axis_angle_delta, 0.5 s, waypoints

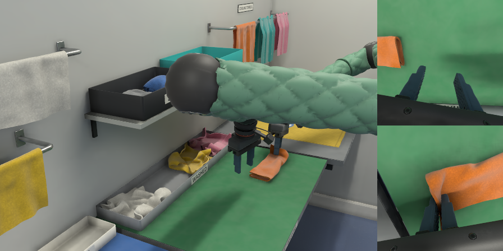R 599 -308 28, 1 19 -98, 0 98 19, 7. L 617 30 108, 6 -16 -99, 34 93 -13, 50. Base. Camera 207 1148 684, 45 -82 -34, -88 -48 -1

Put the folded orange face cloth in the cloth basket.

right position: 0.0 0.0 -0.1; rotation: -0.08 -0.30 0.95 0.1; gripper: 0.6
left position: -1.4 -13.5 -5.7; rotation: -0.14 0.43 0.89 14.3
base: 0.0 0.0 0.0
